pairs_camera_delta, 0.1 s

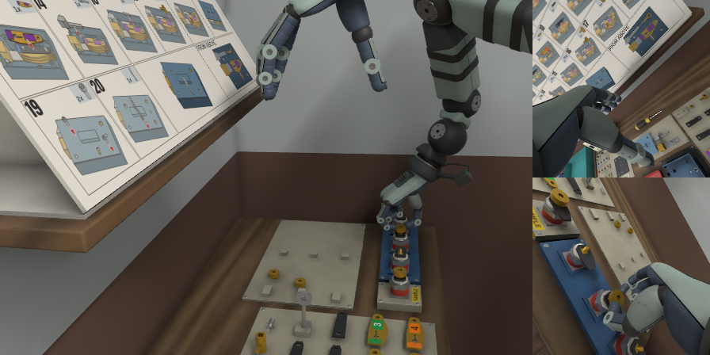R 263 103 1022, 10 94 34, -99 11 -2, 9, tips 15 24 90, 15 53 91, 5 38 53, -8 36 47. L 53 -87 478, 6 94 34, 99 -3 -10, 81, tips 13 10 103, 18 -89 104, 3 -89 105, -11 -90 102. Base. Camera 1320, -6 -94 -34

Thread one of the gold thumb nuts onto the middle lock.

R: position x=+2 y=+1 z=+0 rotation rx=+1.3 ry=+21.6 rz=+7.9 grip=-2 thumb thumb_x=+0 thumb_y=+1 thumb_z=+0 index index_x=+0 index_y=-1 index_z=+0 middle middle_x=+0 middle_y=+0 middle_z=+1 ring ring_x=+0 ring_y=+0 ring_z=+0 | L: position x=+0 y=+0 z=+0 rotation rx=+0.1 ry=+0.0 rz=+0.0 | base forward=+0 left=+0 turn_left=+0.0
